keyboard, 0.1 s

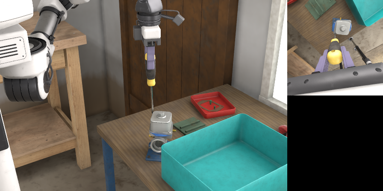R 5 462 1084, -1 100 -1, 14 -1 -99, 31. Base. Camera 758, -1 47 88, 100 3 0

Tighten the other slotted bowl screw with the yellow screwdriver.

> d1 s1 q11 x31
